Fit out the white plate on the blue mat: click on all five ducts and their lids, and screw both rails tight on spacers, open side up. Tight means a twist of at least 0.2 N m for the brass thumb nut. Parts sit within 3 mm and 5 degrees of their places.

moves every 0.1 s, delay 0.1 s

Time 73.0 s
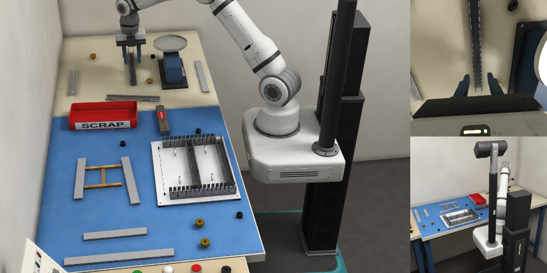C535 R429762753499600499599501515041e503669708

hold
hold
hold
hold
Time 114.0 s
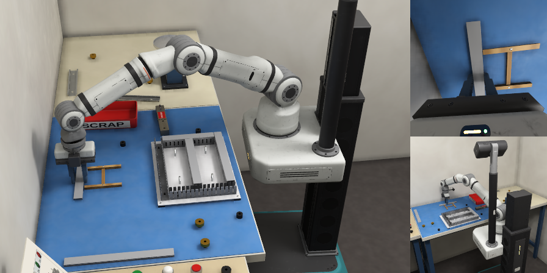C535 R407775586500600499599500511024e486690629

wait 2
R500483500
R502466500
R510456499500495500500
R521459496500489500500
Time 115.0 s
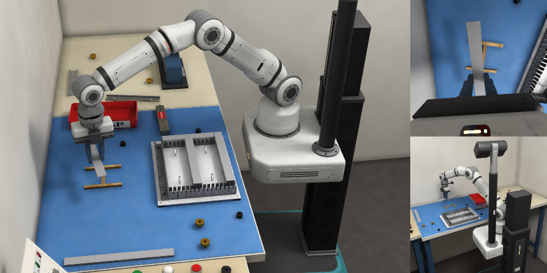C535 R426752583499600499592502540024e500671631

R565490489500468499500
R566493490500467499500
R566497490500467499500
R566499489500466500500
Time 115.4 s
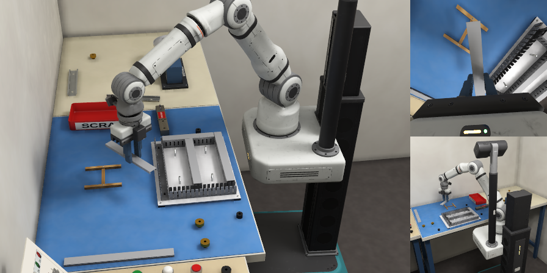C535 R454748579499600499563501578024e519656634

R566502488500467500500
R566504489500468499500
R564510489500470499500
R562515489500472499500
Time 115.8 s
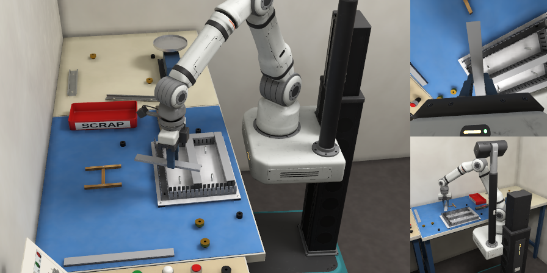C535 R482749575499600499519501598024e534648637

R554522491500477499500
R541527493500482499500
R523524496500490500500
R508517498500496500500
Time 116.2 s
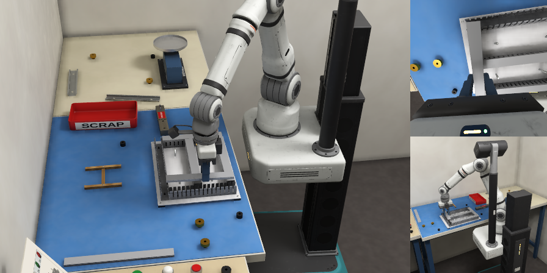C535 R503759571500600499488501599024e542646636

R501509500
R499505500
R500502500500500500500
hold
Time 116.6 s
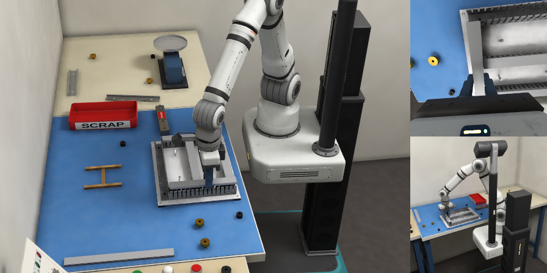C535 R504763571500600499486501599024e542647634

R500500500
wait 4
R500502500
R500504500
R499505500
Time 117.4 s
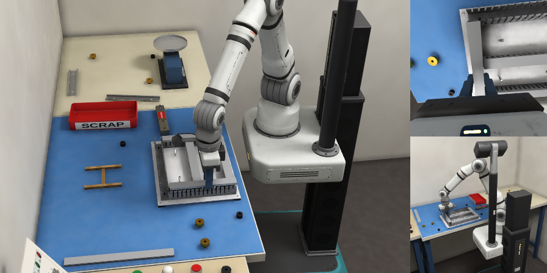C535 R504764571500600499486501599024e542647634

R500504500
R500505501
R500506501
R500508500
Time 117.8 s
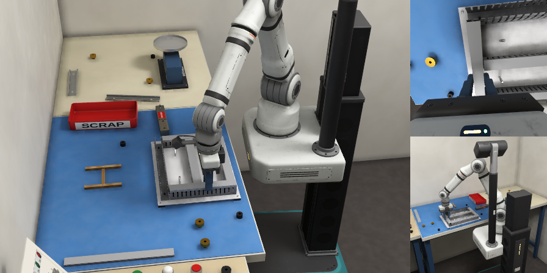C535 R504766571500600499486501599024e541648632

R500509500
R500511500
R500514500
R500515500
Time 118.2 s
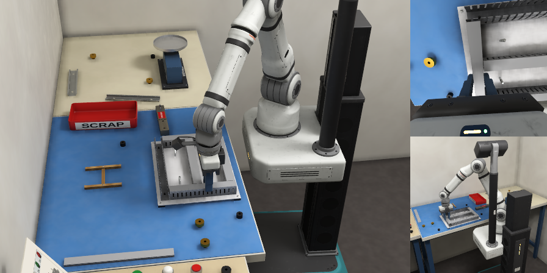C535 R504767571499600499486501599024e541648632

hold
hold
R500506500
R500500500
R500498500
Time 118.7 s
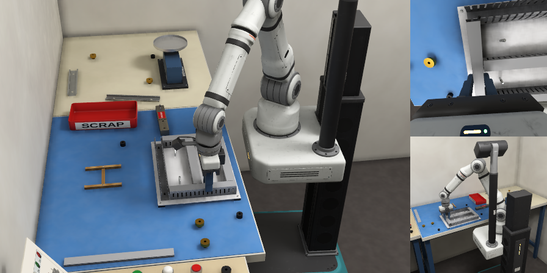C535 R504767571499600499486501599024e541648632

R500498500500500500510
R500498500500500500508
hold
hold
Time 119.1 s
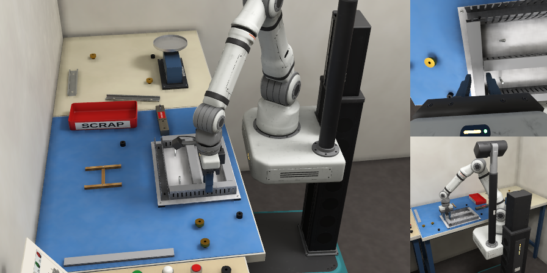C535 R504766571499600498486501599034e541648633

hold
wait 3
R500483500
R500468500
R501474501
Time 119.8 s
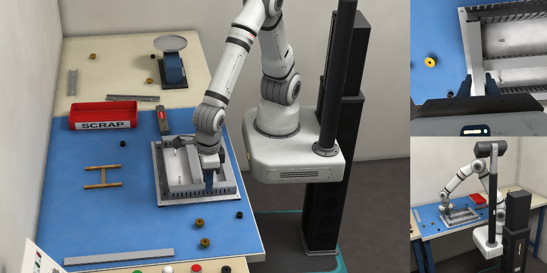C535 R504762571500600499486501599032e543646636

R500491500
hold
hold
B501500501
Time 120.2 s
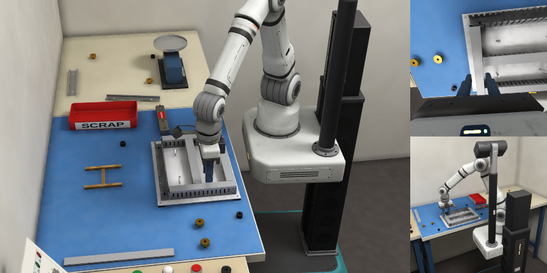C535 R504757571500600499486501599032e544645637

R500500500 B507500507
B516500517
B520500525
B517500525
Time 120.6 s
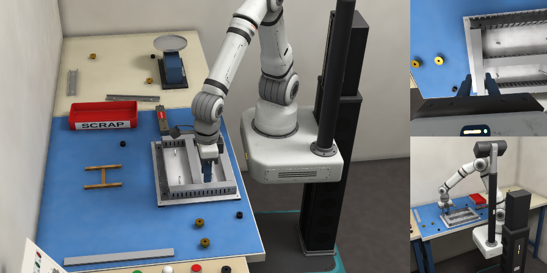C535 R502757570499600499485501599032e541645636

R502499500
R501499500
R501500500
hold
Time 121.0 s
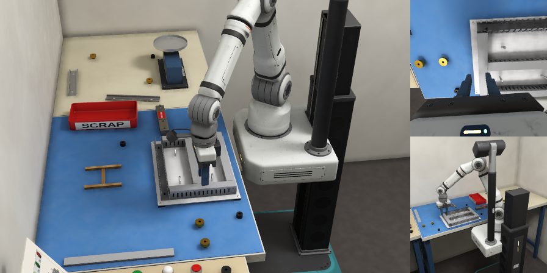C535 R501757568500600499482501598032e538645635

hold
hold
R494489491 B500500500
R486480479500501500509
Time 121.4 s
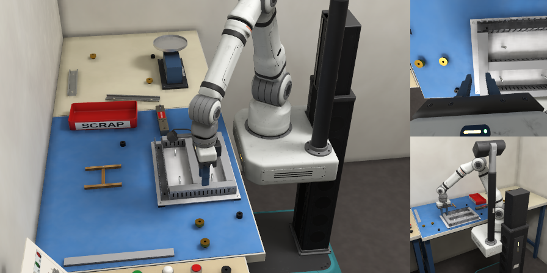C535 R501757567500600499482501598032e537646635

R475482463
R467490451500501500500
R463498444500502500500
R463503444500502500500
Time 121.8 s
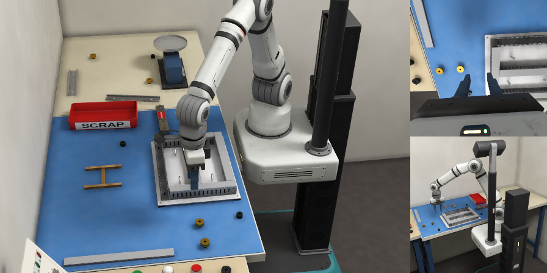C535 R492750553500600499483501598041e532650626

R464507445500502500500
R463512445499502500500
R464518446
R467523450499501501500
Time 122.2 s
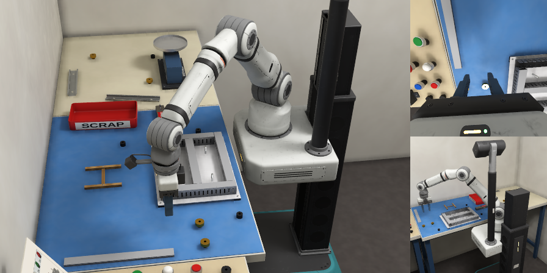C535 R476753529501600499486501599041e520668607

R475529463500501501500
R484532476
R493527489499501500500
R498519497
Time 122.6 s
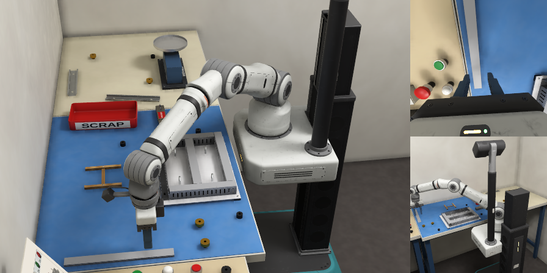C535 R465764513500600500487500599041e511691592

R500509500
R500504500
hold
hold
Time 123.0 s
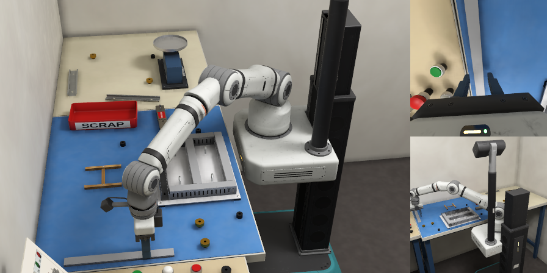C535 R465770512500600499488501599041e510694591

hold
R497502499
R494505499
R493508499
R495508499500500500489
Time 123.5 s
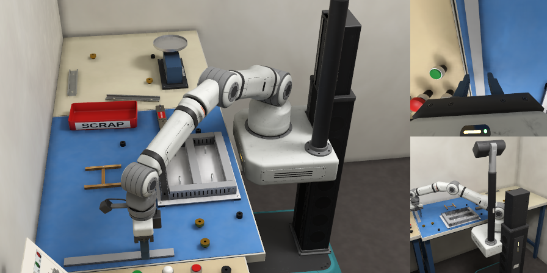C535 R463771512500600499488501599041e510695591

R498508499
R499506499
R499503500
hold
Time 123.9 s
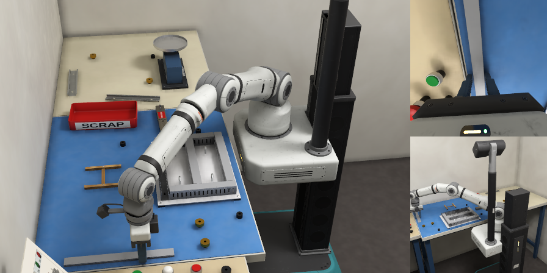C535 R462774511500600499488501599030e508698590

hold
R501499500500500501470
hold
hold
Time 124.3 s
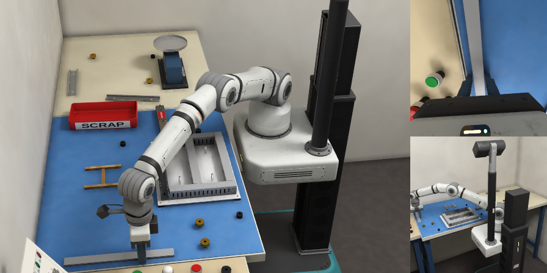C535 R462775511500600499488501599030e509698590

hold
hold
hold
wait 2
R500484500
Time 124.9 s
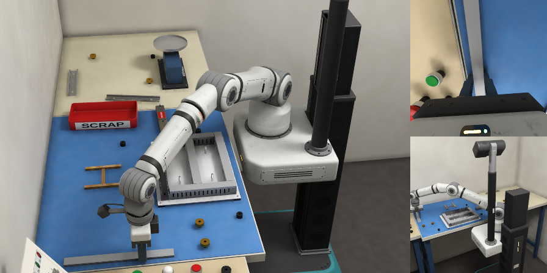C535 R462774511499600499488501599024e509698590

R500468501
R501460506500504500500
R502464515500510500500
R504469532500519500500
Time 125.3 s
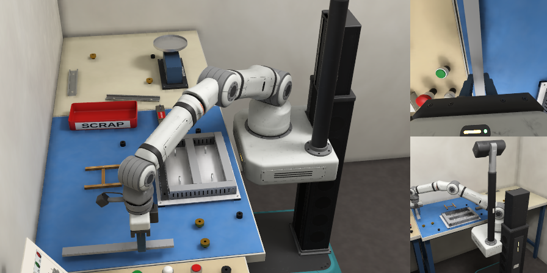C535 R462764512499600499490501599024e510693592

R506474549500528500500
R507481557500533499500
R507487558500535499500
R508493556500536500500
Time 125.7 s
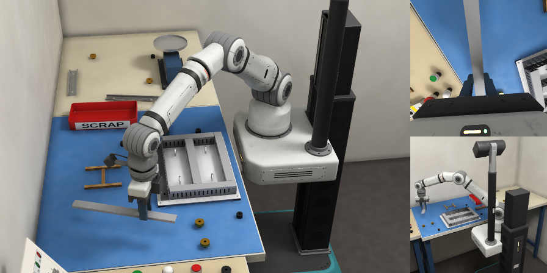C535 R464753530500600498527502596024e514672606

R508495555501537500500
R507498555501537500500
R507502556500536499500
R507505559500536500500
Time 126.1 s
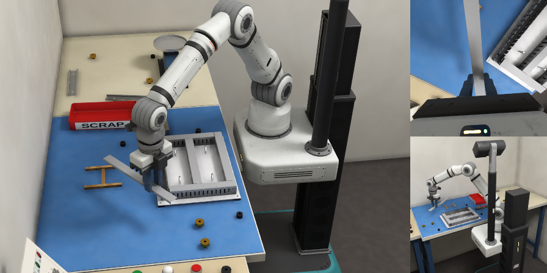C535 R467751557499600499578501563024e521654627

R507509558501534500500
R507517550501528500500
R505522538501521500500
R503520521500513500500
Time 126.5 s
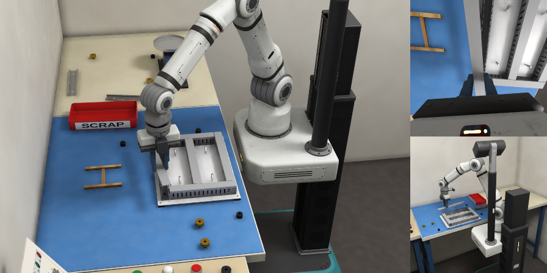C535 R470755578499600499597501526024e525649636

R501514507
R500508501500501500500
R500504499
R500502499
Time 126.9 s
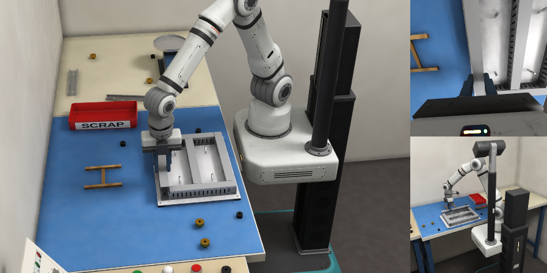C535 R470762584499600499599501514024e524649637

hold
R500500500
hold
hold
R500500500
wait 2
R500502500
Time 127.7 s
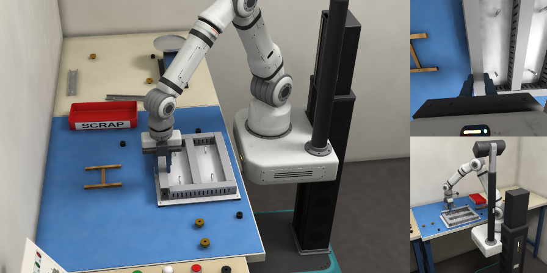C535 R470763584499600499599501514024e524649637

R500503500
R500504501
R500505501
R500505500
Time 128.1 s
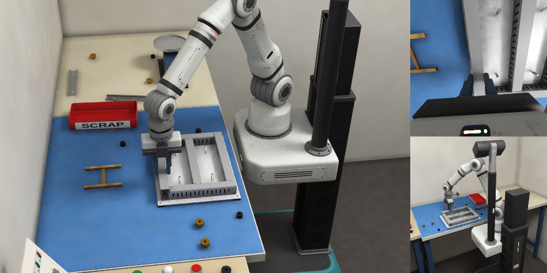C535 R470764584499600499599501514024e523649636

R500506500
R500508500
R500510500
R500512500500500500500
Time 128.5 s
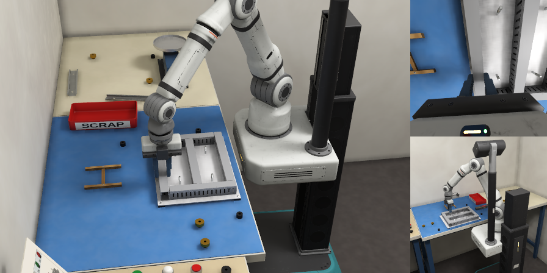C535 R470766584499600499599501514024e522650635

R500514500
hold
R500514500
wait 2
R500506500
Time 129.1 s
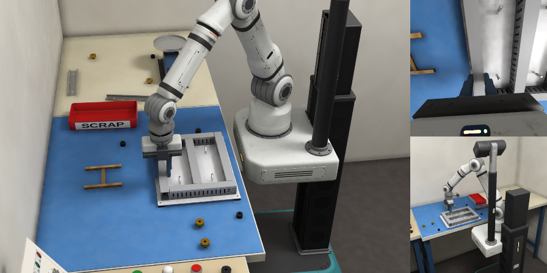C535 R470767584499600498599501514024e522650635

R500500500
R500498500
R500498500501500499510
R500498500501500500508
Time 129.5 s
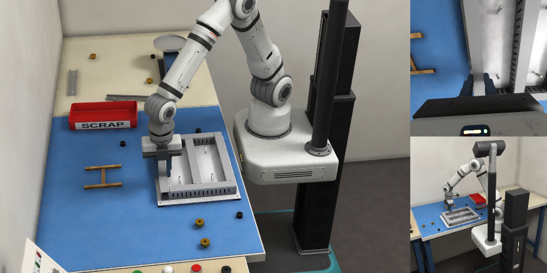C535 R470766584499600498599501514024e522650636

hold
hold
hold
hold
R499486502
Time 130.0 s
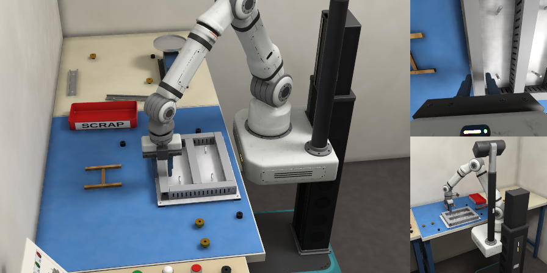C535 R470766584499600499599501514032e522650635

R497473505500500500503
R487470520
R475477536
R465486548500501499500
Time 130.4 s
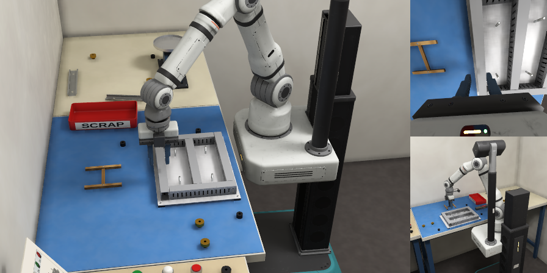C535 R466756589499600499599501514035e525647640

R462493553
R461500556501501500500
R460505556
R460511555500501500500
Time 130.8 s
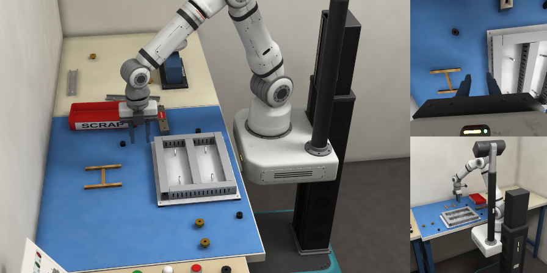C535 R450754612500600499599500512035e521646649

R462517553
R470524542501501501500
R480528529501501501500
R490526514
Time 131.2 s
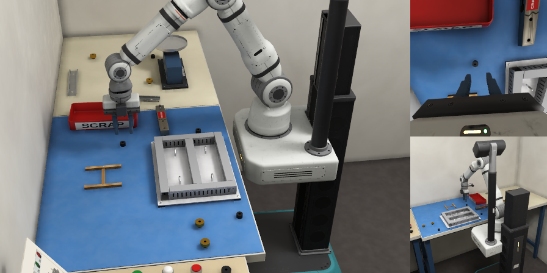C535 R435762632500600499599501511035e510650654

R497521505
R501512500
hold
hold
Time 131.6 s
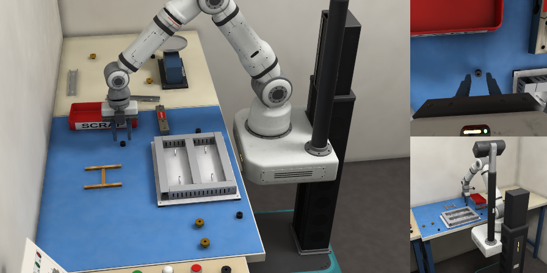C535 R434769634499600499599501511035e505653654

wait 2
R499503500
R499507501
R500510501
R500510501500500500488
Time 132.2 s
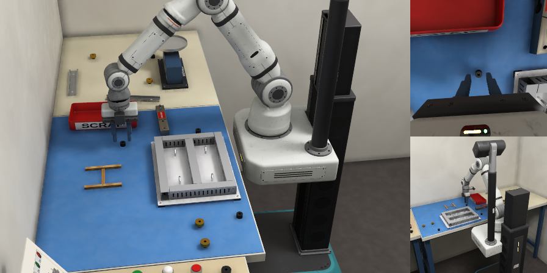C535 R434770634499600499599501511035e504654654

R500509500
R500507500
R501504500
hold
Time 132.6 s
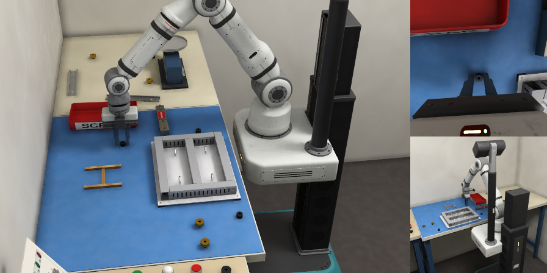C535 R434774634499600499599501511023e502655654

R500500500
R500500500500500500477
hold
hold
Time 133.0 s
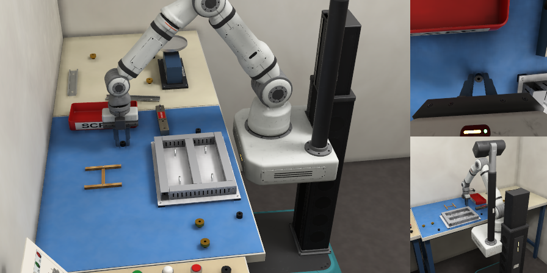C535 R434775634499600499599501511018e502655654

hold
hold
hold
R500484500
R500470499
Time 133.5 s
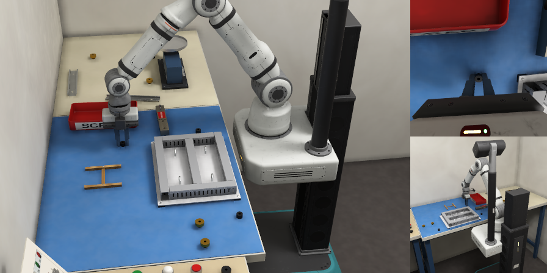C535 R434774634499600499599501511017e502655654

R505465498
R512469495
R528474489500501500500
R545480483500502500500
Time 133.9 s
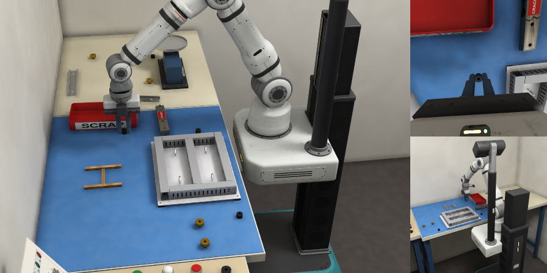C535 R440759632499600499599501510017e514648656

R555487479500503500500
R557493477500503499500
R557499477500502499500
R555504479500502499500
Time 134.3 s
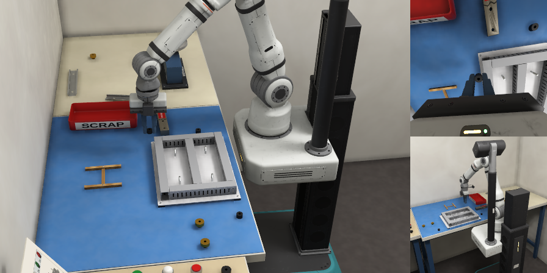C535 R461756624499600500600501507017e527643656

R544512483
R530517488499501499500
R514517494
R505513498
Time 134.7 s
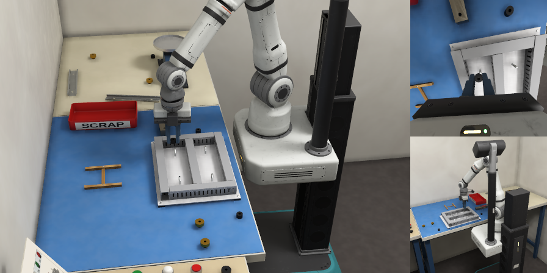C535 R478762618499600499600501505017e536641655

R500508500
R500504500
R500502500
hold
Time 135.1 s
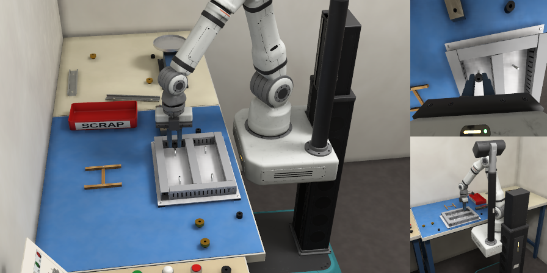C535 R478764617500600499600500505017e534641654

R500501500
hold
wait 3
R500501500
R500503500
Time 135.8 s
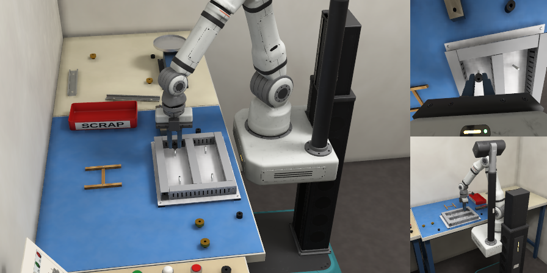C535 R478764617500600499600500505017e534641654

R500504500
R500505500
R500505500
R500505500
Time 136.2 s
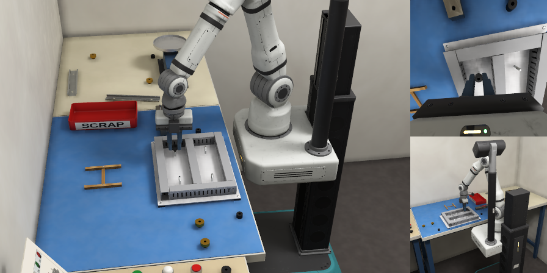C535 R478766617500600499600500505017e533642654

R500505500
R500505500
R500505500
R500506500
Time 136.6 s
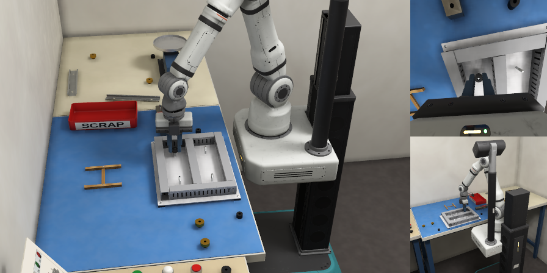C535 R478769617500600499600500505017e531642653

R500506500
R500505500
R500505500
R500505500
